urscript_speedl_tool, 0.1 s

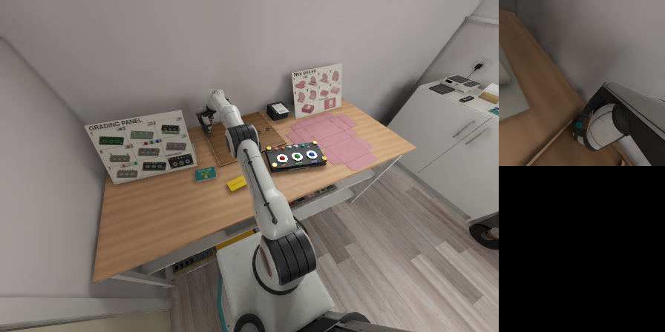R -279 702 873, 0 100 -1, -72 1 70, 3, tips 22 48 176, 23 83 178, 9 62 100, -14 57 90, -30 56 81. Base. Camera 731, 0 78 63, 100 0 0

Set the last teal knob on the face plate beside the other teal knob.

speedl(in_tool([0.000, 0.000, 0.000, 0.00, 0.00, 0.00]), a=5)
rq_move(254)
set_thumb([0.000, 0.000, 0.000])
set_index([0.000, 0.000, 0.000])
set_middle([0.000, 0.001, -0.011])
set_ring([0.001, 0.010, -0.010])
set_little([0.000, 0.000, 0.000])
set_base([0.000, 0.000, 0.00])
